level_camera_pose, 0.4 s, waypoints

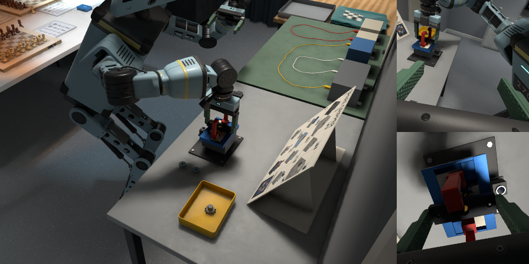R 79 762 912, 0 100 0, -86 0 51, 92. L 102 608 1364, -43 21 -88, -90 -4 44, 110. Base. Camera 870, 0 66 75, 100 0 0
R520691478500600500414500551092 L526652591457521412410496544110 B500500500

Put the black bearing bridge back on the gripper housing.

R520693478500600500414500551080
